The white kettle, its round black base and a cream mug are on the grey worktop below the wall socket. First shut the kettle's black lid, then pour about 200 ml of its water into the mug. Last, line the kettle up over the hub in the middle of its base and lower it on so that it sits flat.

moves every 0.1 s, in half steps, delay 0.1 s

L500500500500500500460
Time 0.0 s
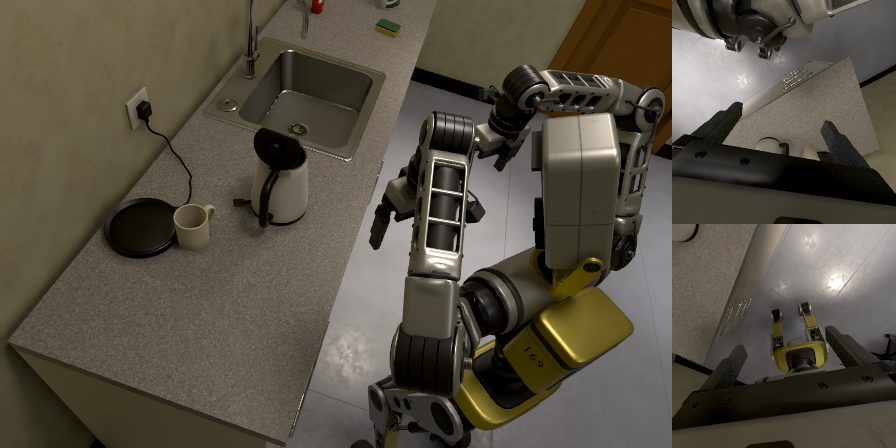C551 R597665422500600500588500548110e666624439 L549654370500600500412500452110e546634307

L498502502502498498460
L493506507505492492460
L487514515507484485488
L478522524512476477500
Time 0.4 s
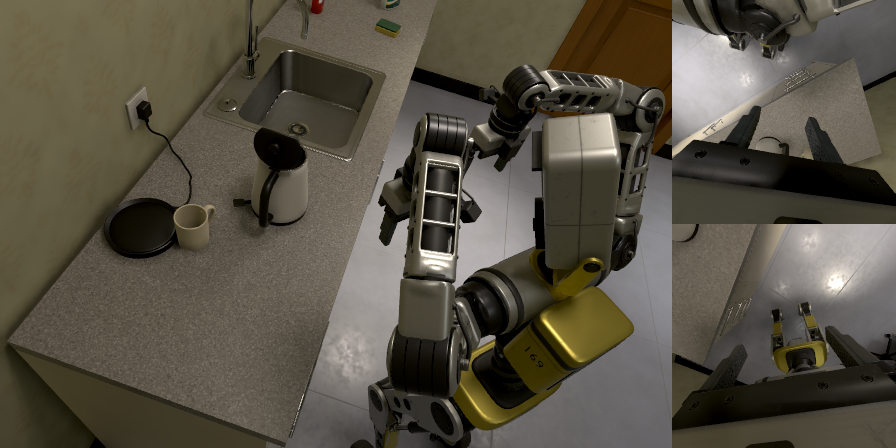C551 R597665422500600500588500548110e666624439 L549655371504600502414505448060e545635306

L471530531515468469500
L466534539517462463500
L464534545520458462500e465542491
L461534547518458461500e469544491
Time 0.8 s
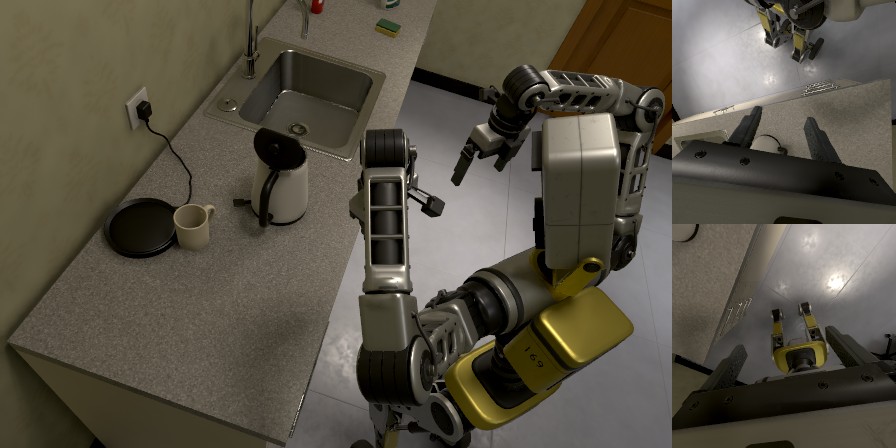C551 R597665422500600500588500548110e666624439 L542662379526595518435531431060e538642305

L461532549518460459500e467546493
L459530550518460459500
L457530552516460459500
L457530556514458459500
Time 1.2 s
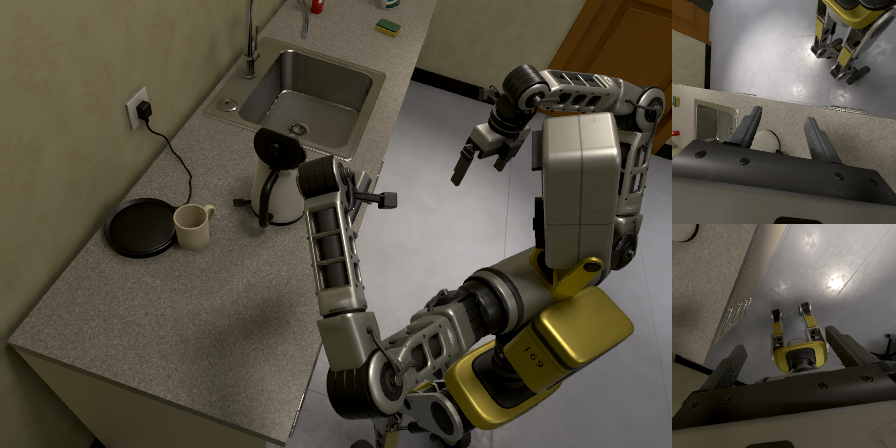C551 R597665422500600500588500548110e666623440 L533669390545579541473556422060e530652304

L456528558512460459500e480534502
L454526560512460457500e484528504
L450524562512460457500e481530506
L450524562512460457500e479532510
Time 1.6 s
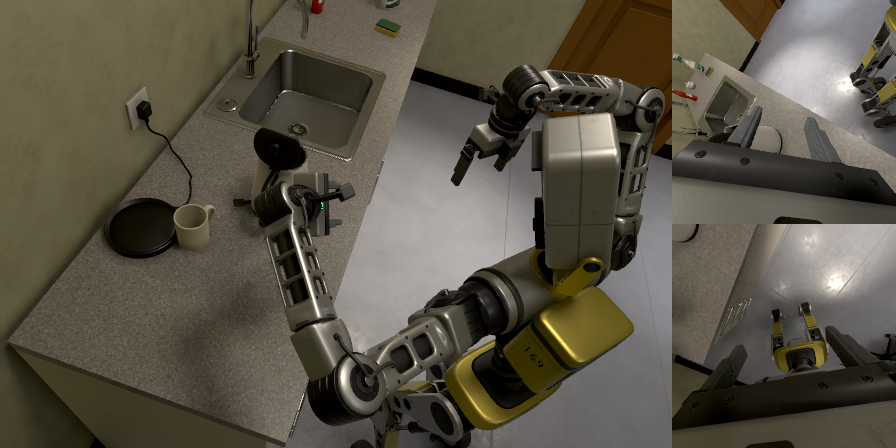C551 R597665422500600500588500548110e666623440 L523676403552558563518565426060e525661305

L450524564512460457500e479532512
L448522565512462455500e478532516
L448522565510462455500e476538520
L447522567510462455500e476542522
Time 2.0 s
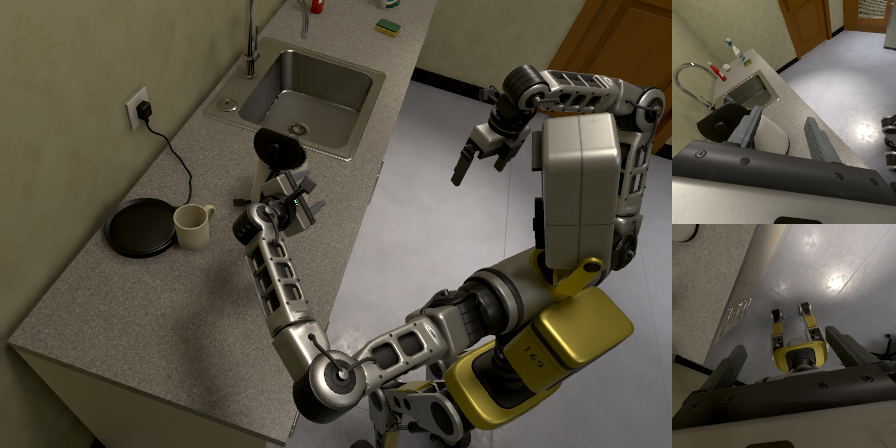C551 R597665422500600500588500548110e666623439 L511681417546534582560556443060e520668308

L452518562510466457500
L459516554510470461500
L468510541507476471500
L479506526504484482500
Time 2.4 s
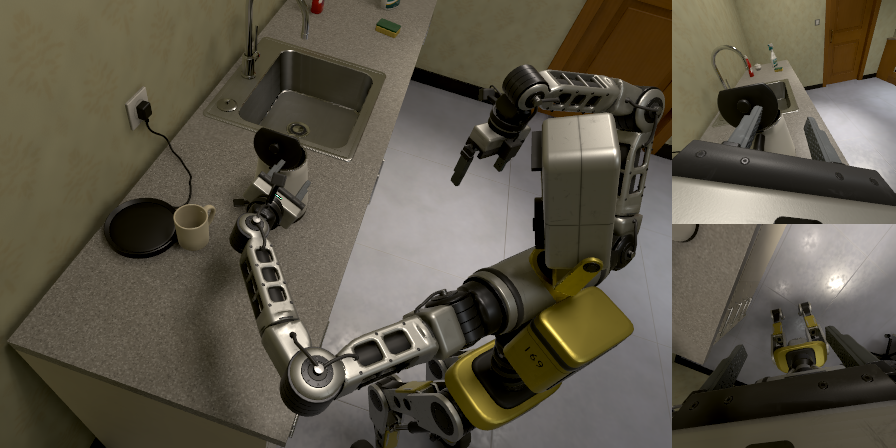C551 R597665422500600500588500548110e666623439 L501686431531515594588534466060e514680314

L489502513503492490500
hold
hold
L502500502
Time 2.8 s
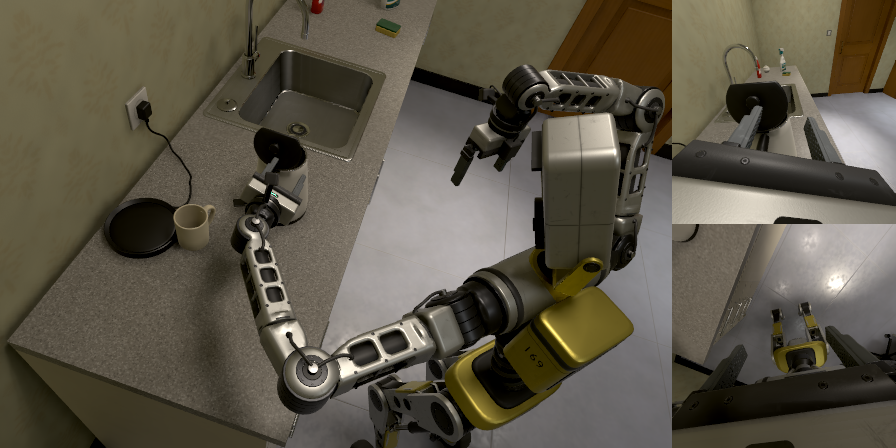C551 R597665422500600500588500548110e666623439 L499686433528512595590530469060e513682315

L503502510500498496500
L504502520503494490500
L509502537506490480500
L513502553509488473500
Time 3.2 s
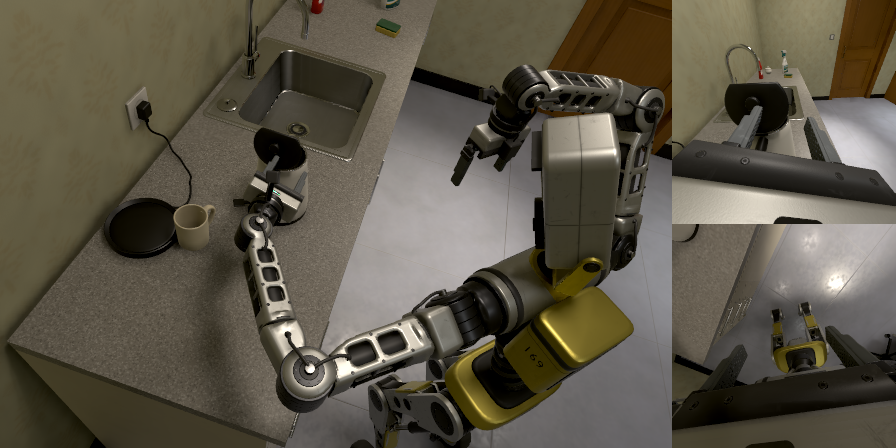C551 R597665422500600500588500548110e666623439 L500687438525508596594523474060e512687317

L516500566511484467500
L517498572514482463500
L520500570512484461500
L518502566512484463500
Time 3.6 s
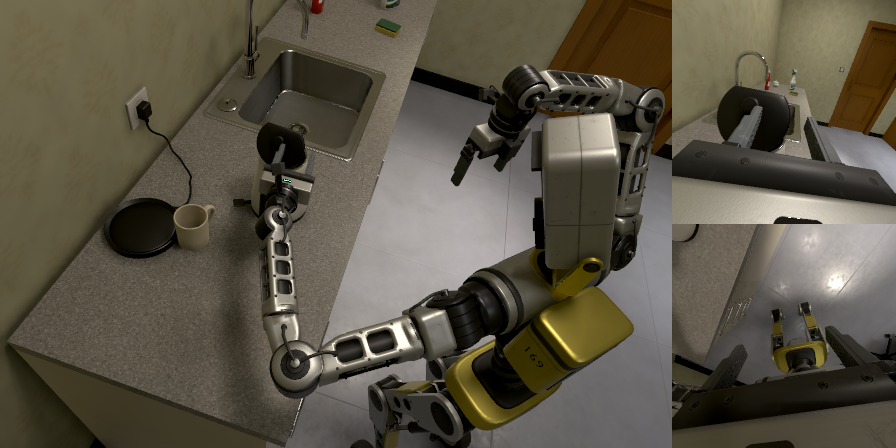C551 R597665422500600500588500548110e666623439 L504687453514494599599498486060e509700328

L517504558509486469500
L516504548506488474500
L511502533504492482500
L506504519501496490500
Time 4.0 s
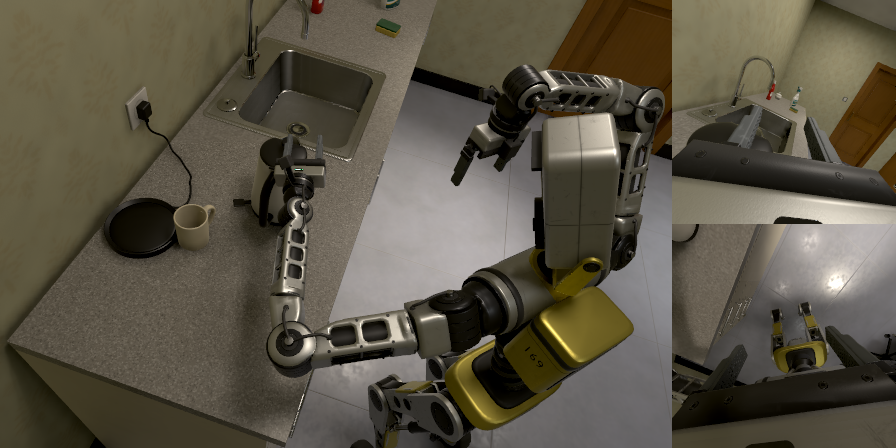C551 R597665422500600500588500548110e666623439 L507687463504487599598480494060e508703336

L501502508501498494500
L500500502
hold
hold
L499500494500496496500
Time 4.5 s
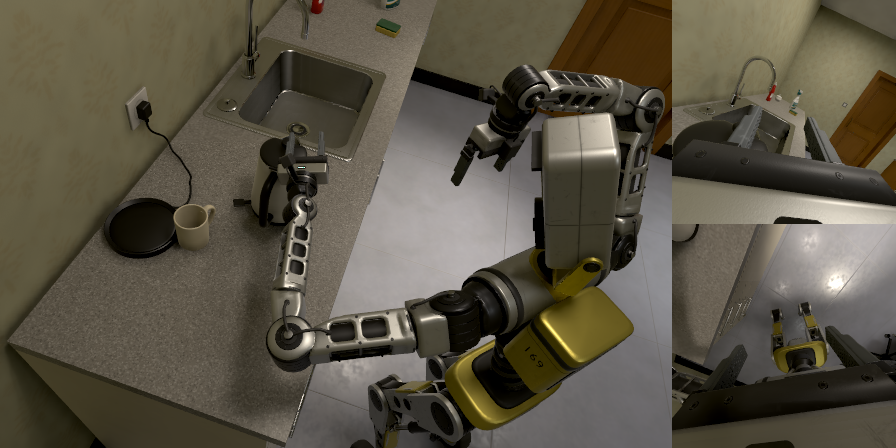C551 R597665422500600500588500548110e666623439 L508687465502487599597476495060e508702338

L497500488503492490500
L496500480506484480500
L495504469507478471500
L494506459508474463500
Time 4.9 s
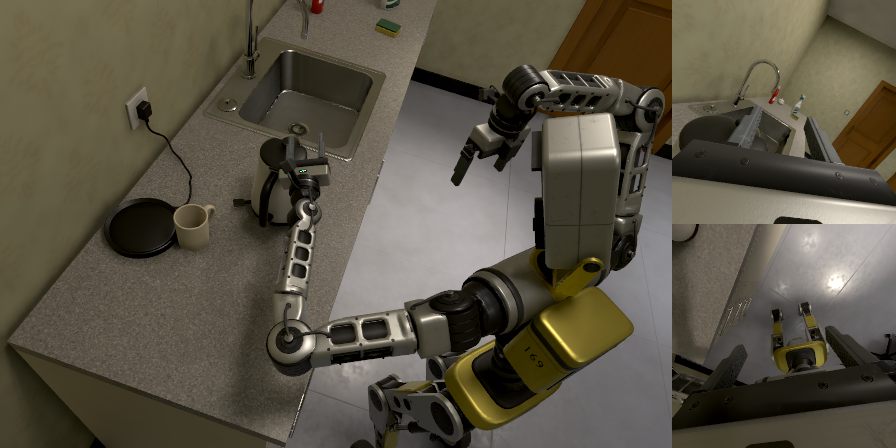C551 R597665422500600500588500548110e666624439 L507687462494485599595468501060e508702336

L490510455510470459500
L490518455510468457500
L490526457512470457500
L488534461514470457500
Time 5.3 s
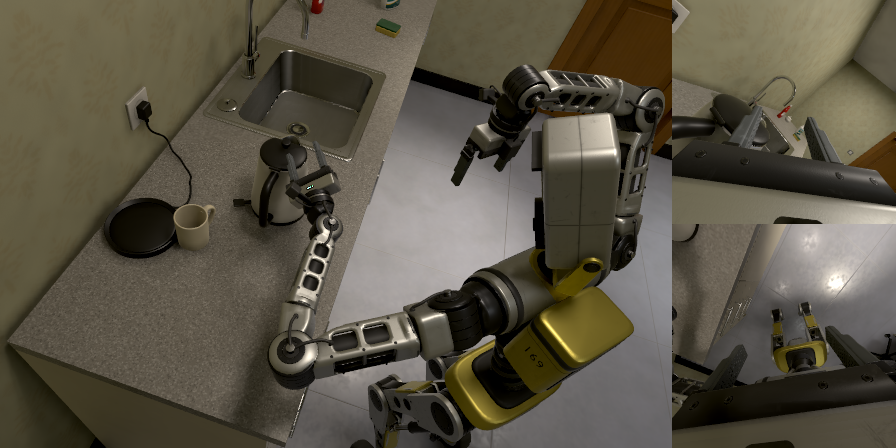C551 R597665422500600500588500548110e666624440 L505691451464484592575437519060e509702330

L487542465514470455500
L487550471516470455500
L484556474518470458500
L482562478518472458500
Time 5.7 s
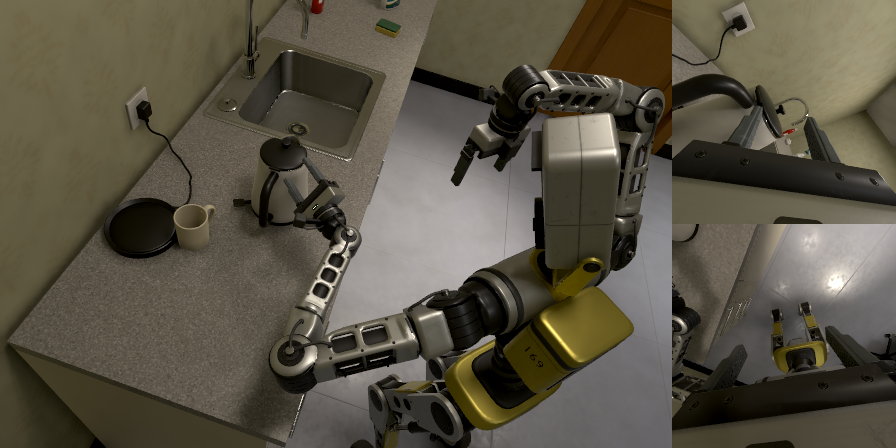C551 R597665422500600500588500548110e666624439 L502701443440491579545414524060e511710333

L482566482518470458500
L479568484518468458500
L479568488518470459500
L483564490517472465500
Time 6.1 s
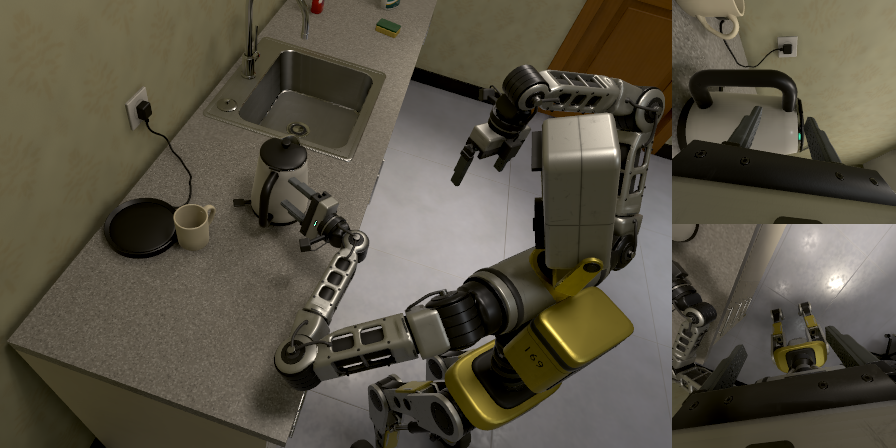C551 R597665422500600500588500548110e666623439 L498715439422504563509402517060e515722339

L487556491515476471500
L491540493510482479500
L494524497505488486500
L498512500
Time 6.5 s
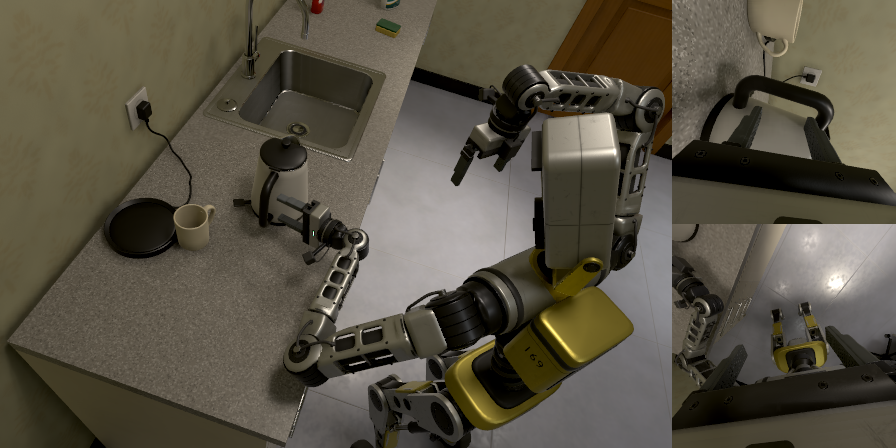C551 R597665422500600500588500548110e666623439 L495726438415514551488401507060e519729343

L498502500500500498500
hold
L500500500500500500500
hold
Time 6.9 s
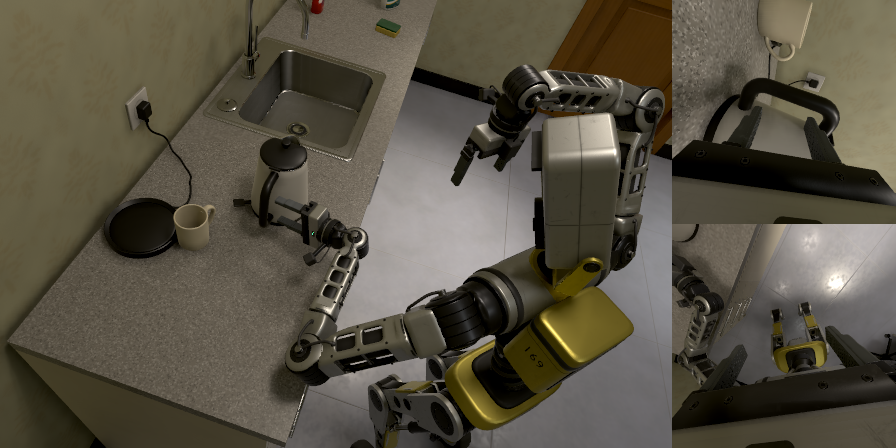C551 R597665422500600500588500548110e666624439 L495727438415515550486401506060e519729343

L493500505500498500500
L485500511500496498500
L472502519500494498500
L461504526500494498500e497496528
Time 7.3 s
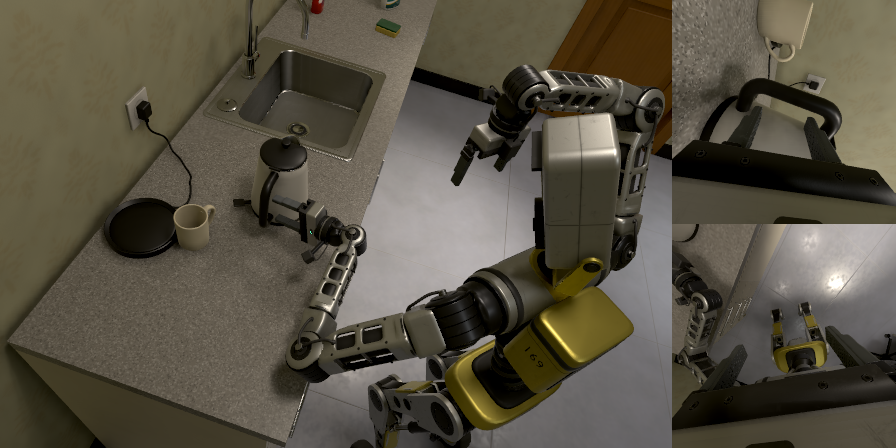C551 R597665422500600500588500548110e666624439 L493727439414516548485401506060e519730344

L457506528500494498500
L458506524500496498500
L468506517500498498500
L481504512502500498540
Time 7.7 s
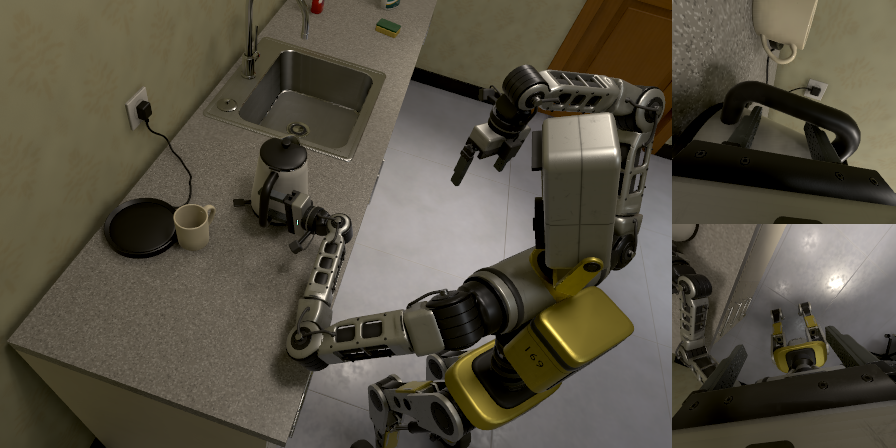C551 R597665422500600500588500548110e666623440 L483728445412517544483402505060e519729350

L493500509504500498540
L501500506504500498540
L502502502502500498526
hold
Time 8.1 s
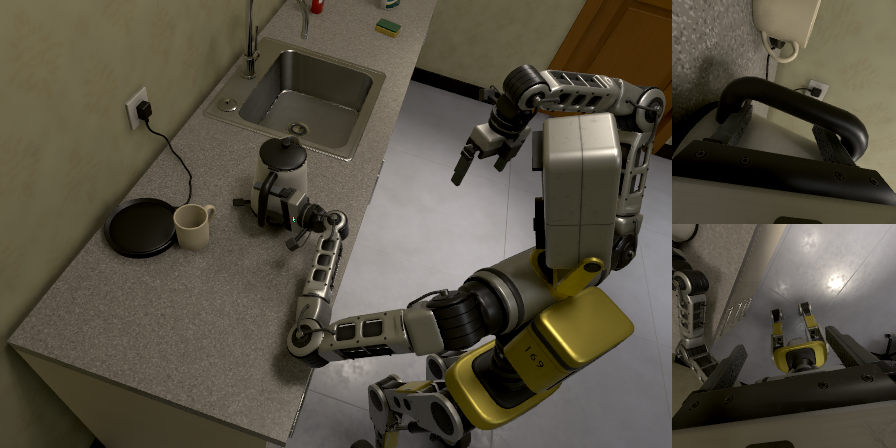C551 R597665422500600500588500548110e666623440 L482729447412518544482402503085e519729352

hold
hold
hold
hold
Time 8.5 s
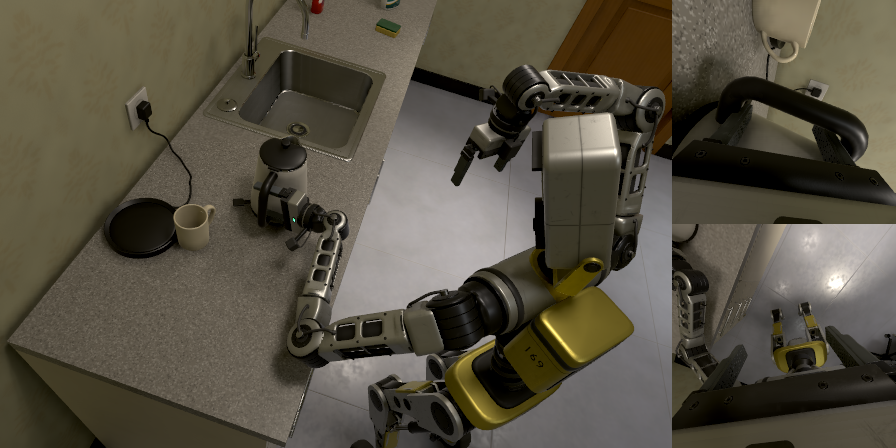C551 R597665422500600500588500548110e666623440 L482729447412518544482402503085e519729352

hold
hold
hold
hold
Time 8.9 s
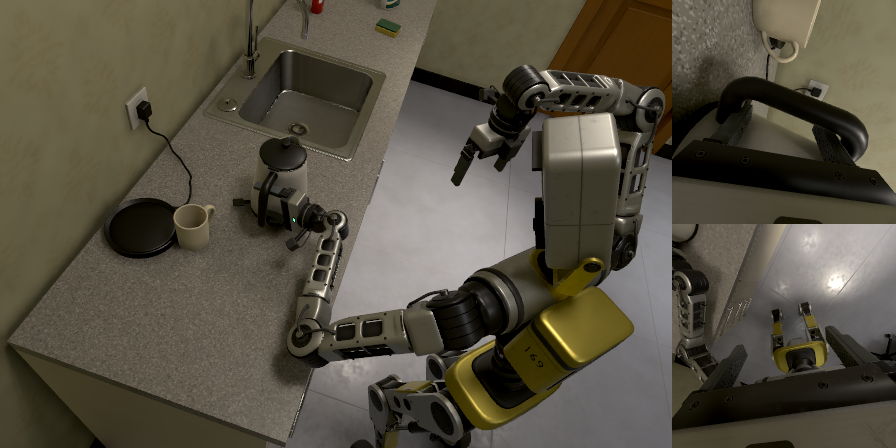C551 R597665422500600500588500548110e666623440 L482729447412518544482402503085e519729352

hold
hold
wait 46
L502496502
L502488500
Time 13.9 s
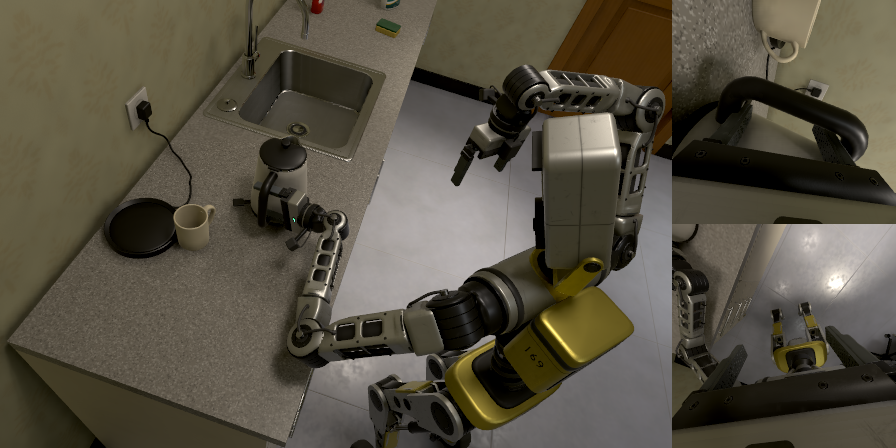C551 R597665422500600500588500548110e666623440 L482729447412517544482402503085e519730352

L502474496500500500500
L501456490498498500500
L500438474496494502500
L502432458494492503500
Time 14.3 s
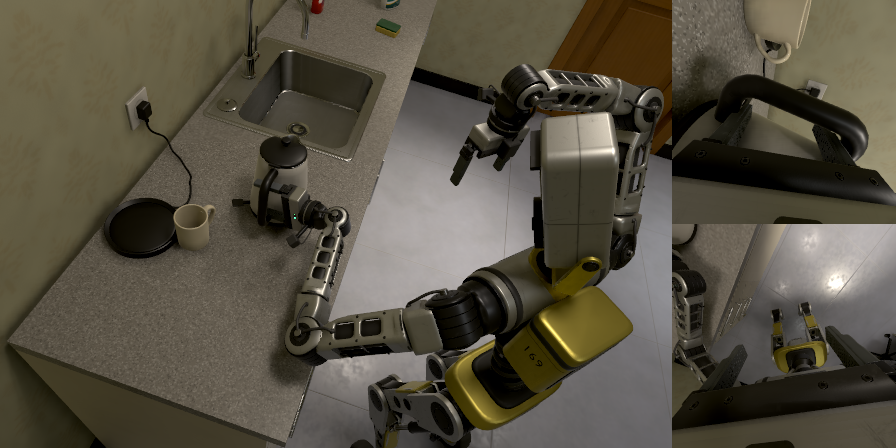C551 R597665422500600500588500548110e666623440 L482724445411519542482402507085e518728352

L499436442490490503500
L495436427485486505500
L490440419483482506500
L484446414481480506500
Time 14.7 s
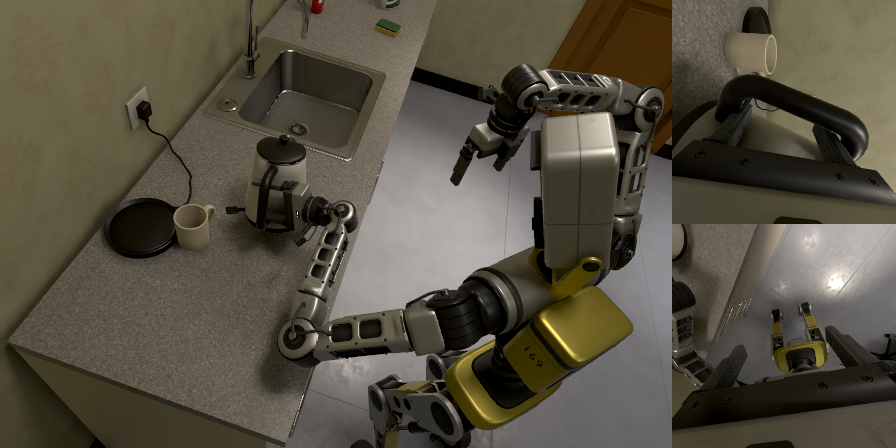C551 R597665422500600500588500548110e666623440 L481712431408522532484404522085e514722348

L474454413481480506500
L466460412480480504500
L458466416480480504500
L450470417480480504500
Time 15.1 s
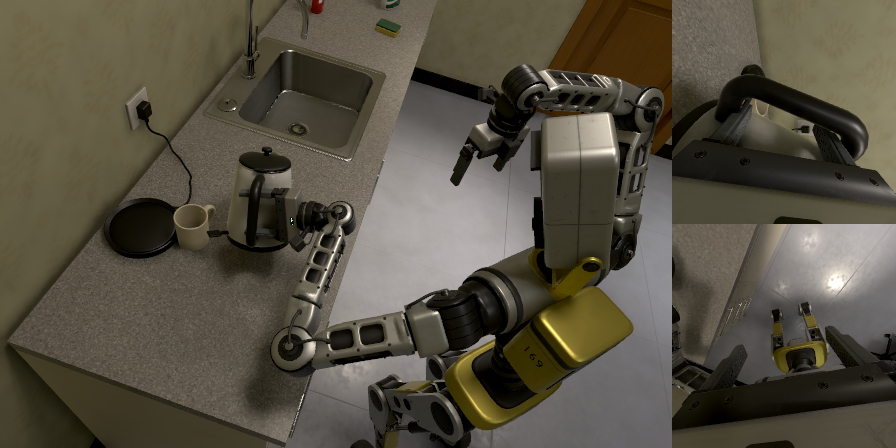C551 R597665422500600500588500548110e666623440 L475704412404525513482410539085e511713339

L443474418478478502500
L439478420478480500500
L439482424478482500500
L441484426476482498500
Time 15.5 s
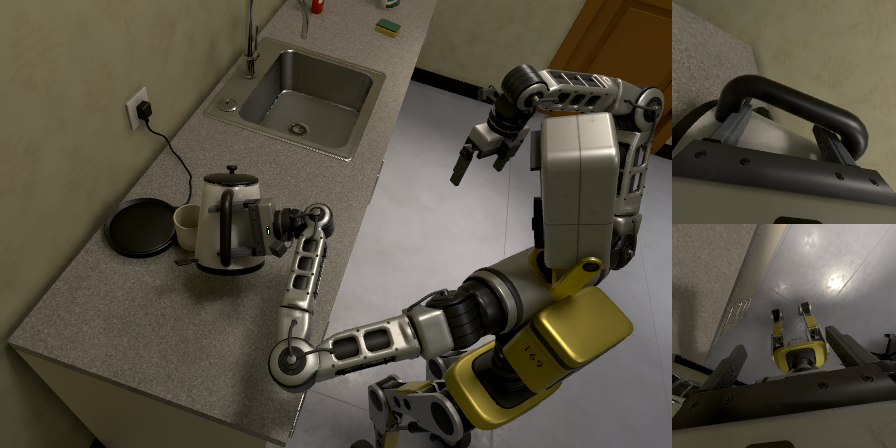C551 R597665422500600500588500548110e666623440 L460701393403525492475421556086e510700326

L446482437474484498500
L452480451474488498500
L465482471474492496500
L475480484474494496500
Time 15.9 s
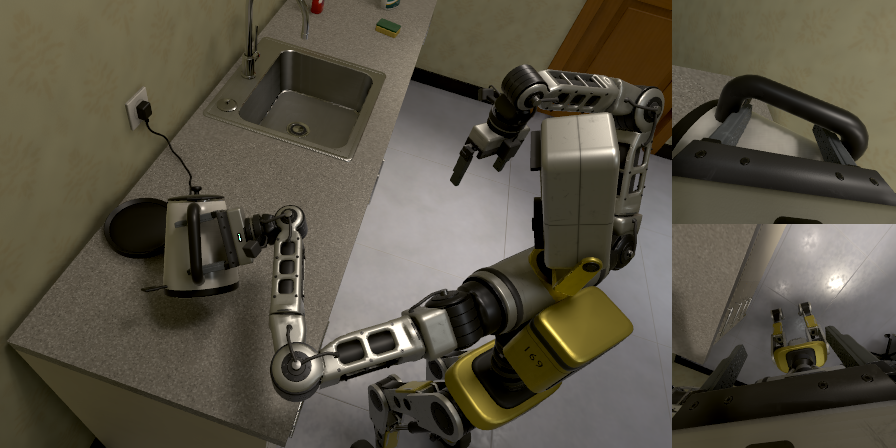C551 R597665422500600500588500548110e666623440 L448698381406524477467437570086e510696324

L488480499476498496500
L495480508482500496500
L501486510488500497500
L501488506494500499500
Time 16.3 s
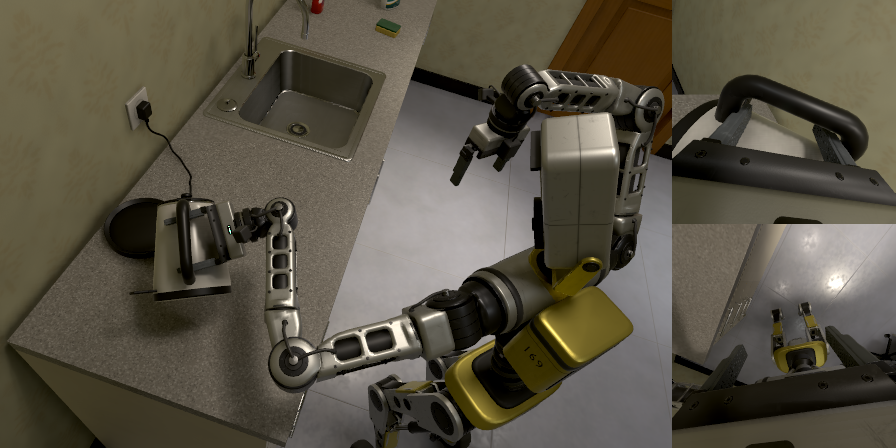C551 R597665422500600500588500548110e666623440 L446696382407523472464449578086e509698327

hold
hold
hold
hold
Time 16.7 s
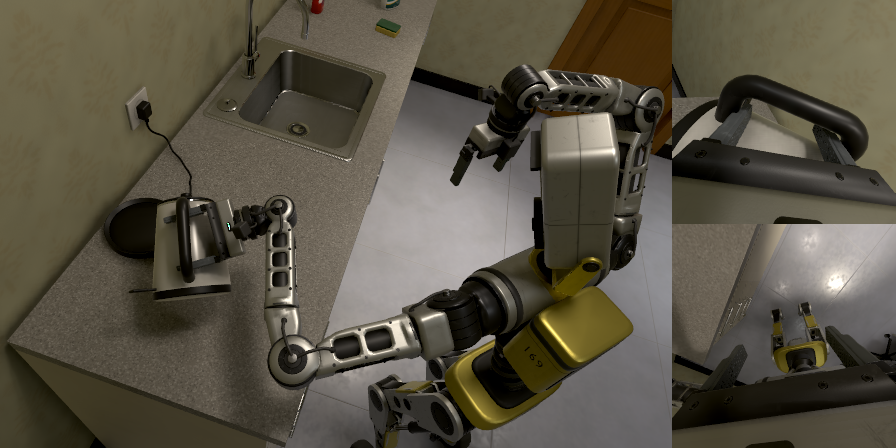C551 R597665422500600500588500548110e666623440 L446695382407523472464451579086e509699328

hold
L504492500
hold
hold
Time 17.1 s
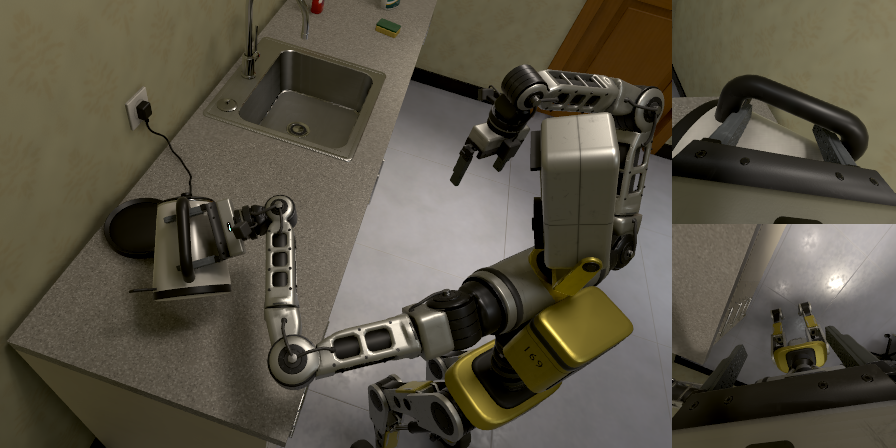C551 R597665422500600500588500548110e666623440 L446695382407523472464451579086e509699328

hold
hold
hold
hold
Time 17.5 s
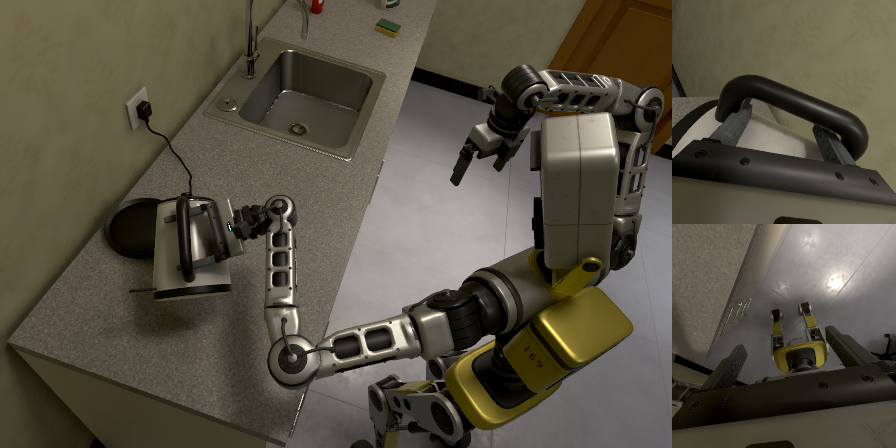C551 R597665422500600500588500548110e666623440 L446695382407523472464451579086e509699329

hold
hold
hold
hold
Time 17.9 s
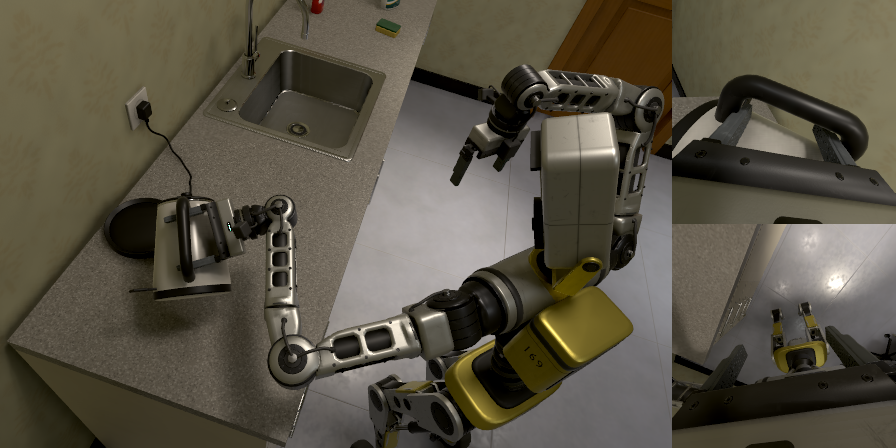C551 R597665422500600500588500548110e666623440 L446695382407523472464451579086e509699329

hold
hold
hold
hold
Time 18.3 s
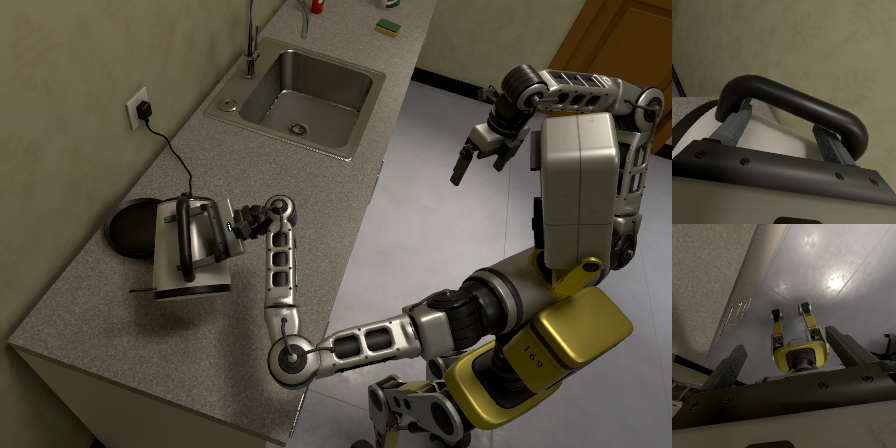C551 R597665422500600500588500548110e666623440 L446695382407523472464451579086e509699329

hold
hold
hold
hold
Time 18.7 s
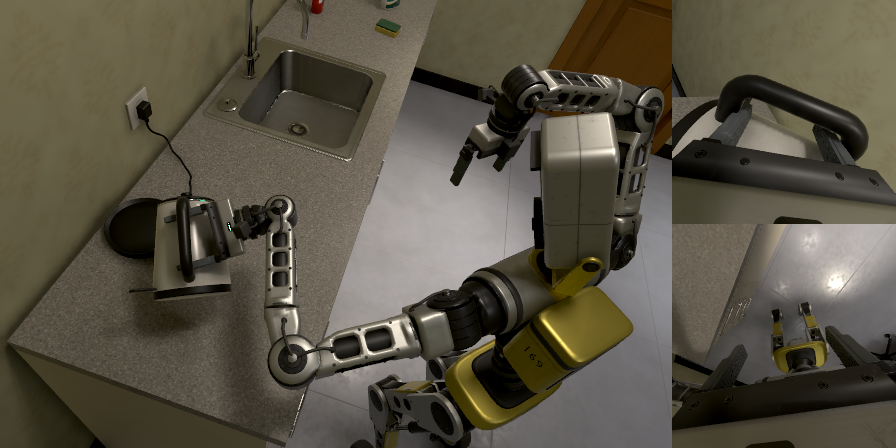C551 R597665422500600500588500548110e666623440 L446695382407523472464451579086e509699329

hold
hold
hold
hold
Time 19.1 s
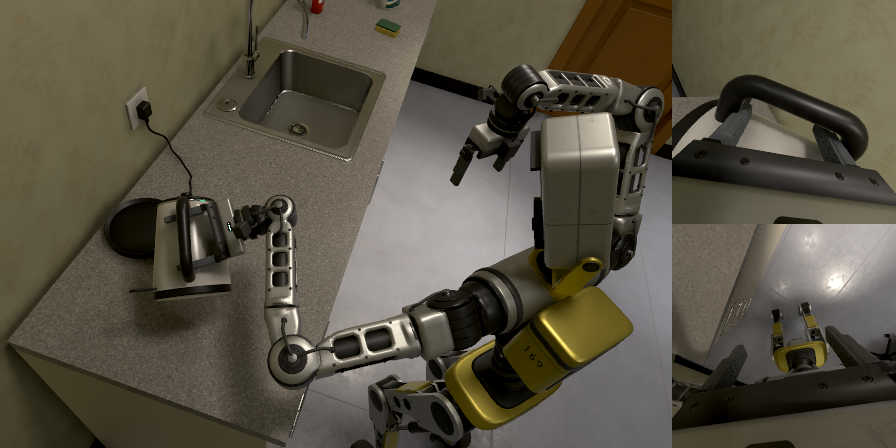C551 R597665422500600500588500548110e666623440 L446695382407523472464451579086e509699329

hold
hold
hold
hold
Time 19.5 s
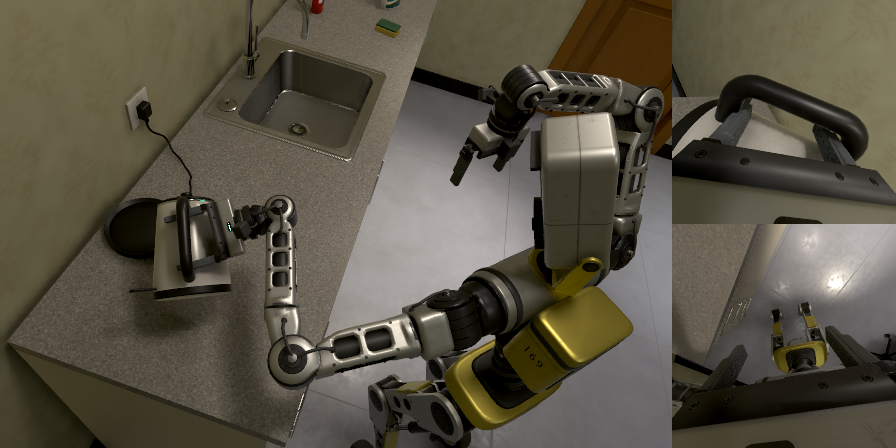C551 R597665422500600500588500548110e666623440 L446695382407523472464451579086e509699329

hold
hold
hold
hold
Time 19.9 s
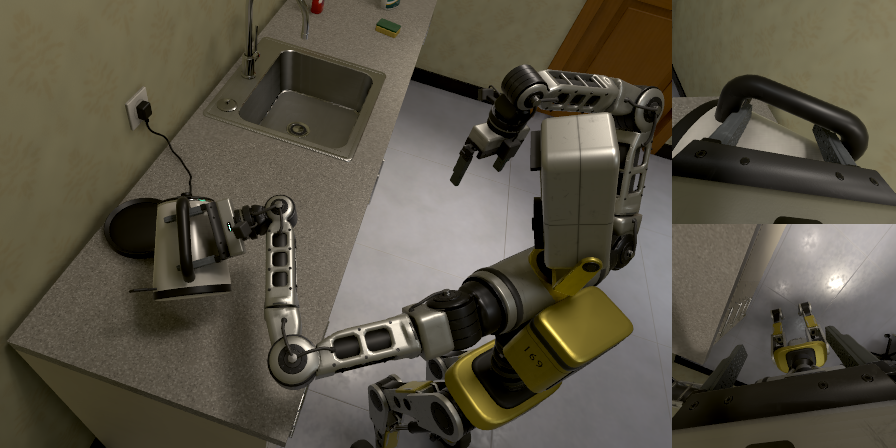C551 R597665422500600500588500548110e666623440 L446695382407523472464451579086e509699329

hold
hold
hold
hold
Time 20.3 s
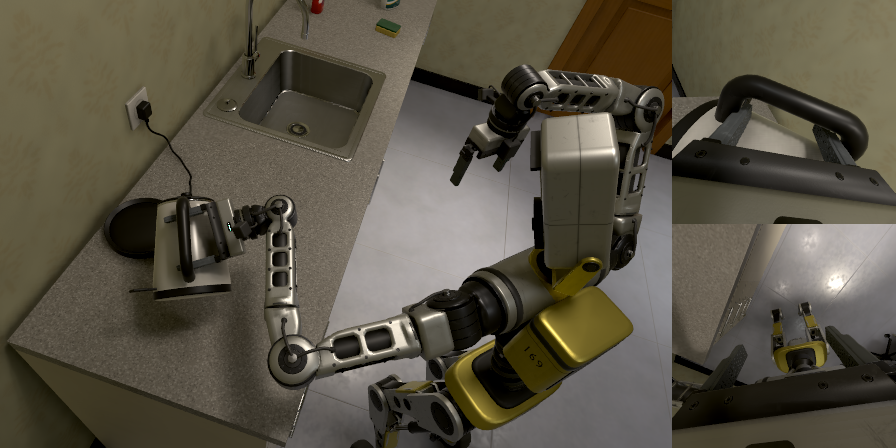C551 R597665422500600500588500548110e666623440 L446695382407523472464451579086e509699329

hold
hold
hold
hold
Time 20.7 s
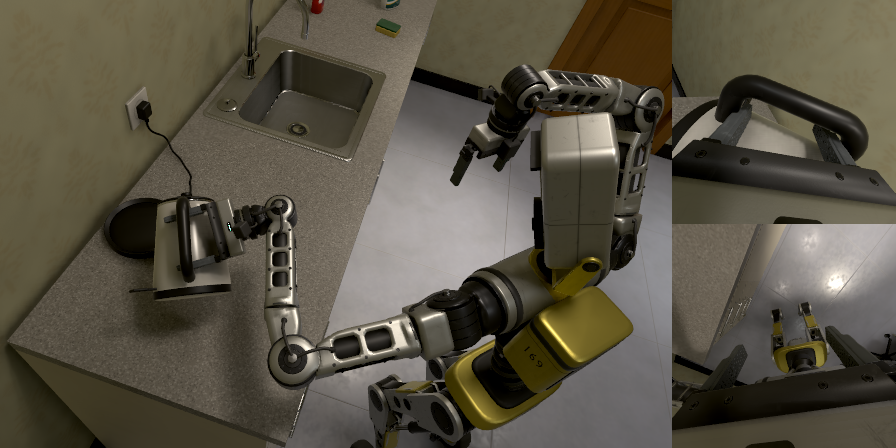C551 R597665422500600500588500548110e666623440 L446695382407523472464451579086e509699329

hold
hold
hold
hold
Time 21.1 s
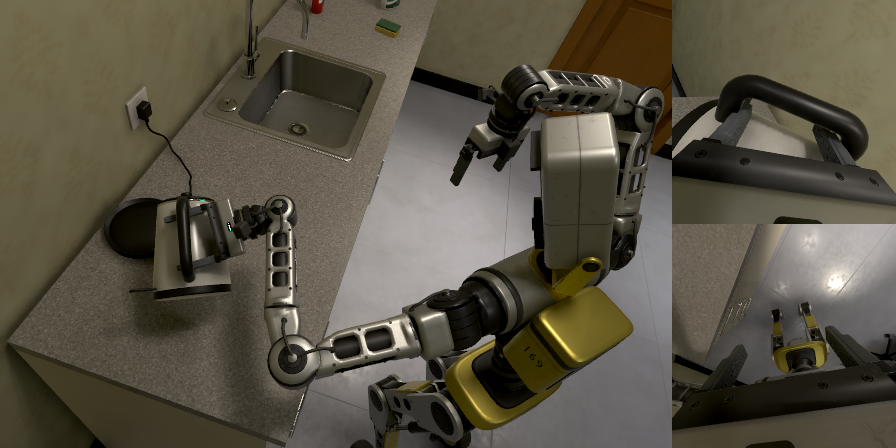C551 R597665422500600500588500548110e666623440 L446695382407523472464451579086e509699329

hold
hold
hold
hold
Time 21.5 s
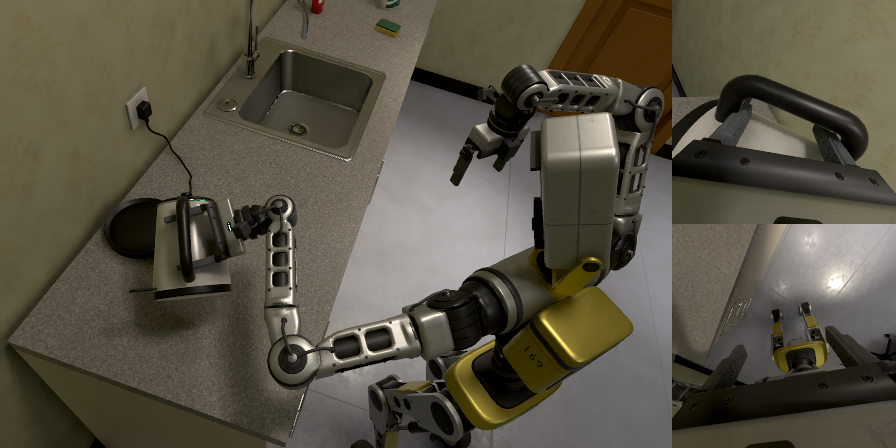C551 R597665422500600500588500548110e666623440 L446695382407523472464451579086e509699329

hold
hold
hold
hold
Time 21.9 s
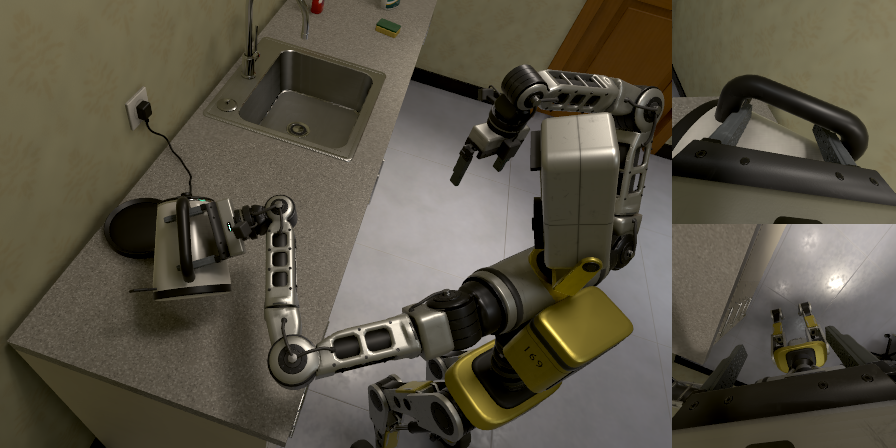C551 R597665422500600500588500548110e666623440 L446695382407523472464451579086e509699329

hold
hold
hold
hold
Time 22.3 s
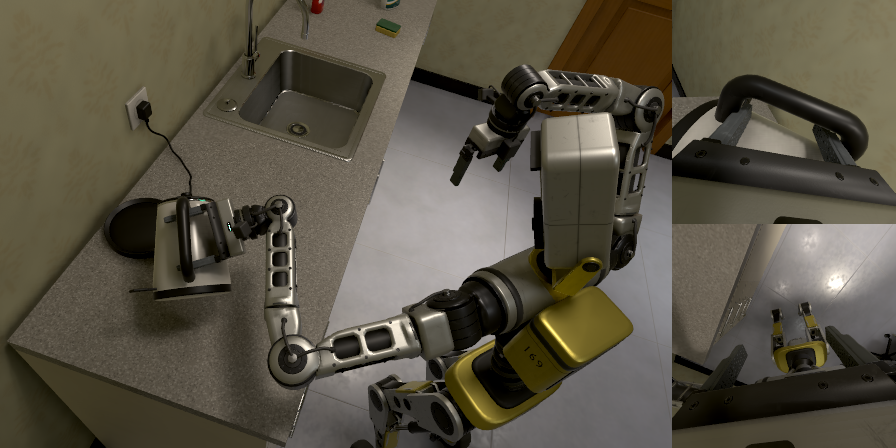C551 R597665422500600500588500548110e666623440 L446695382407523472464451579086e509699329

hold
hold
hold
hold
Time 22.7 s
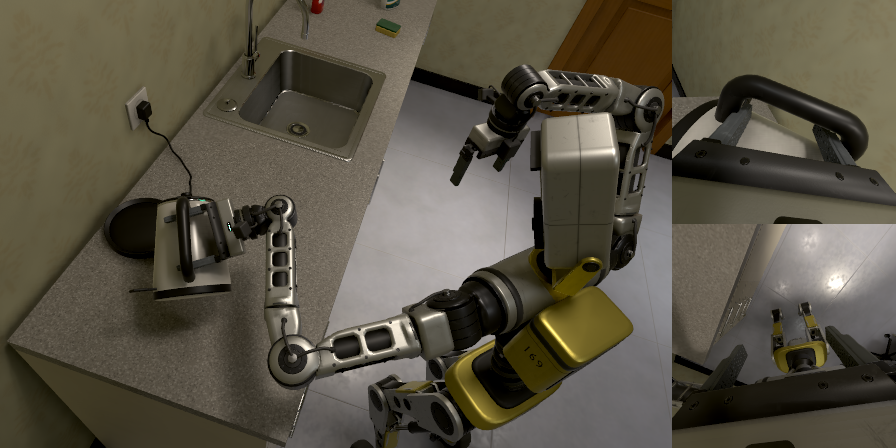C551 R597665422500600500588500548110e666623440 L446695382407523472464451579086e509699329

hold
hold
hold
hold
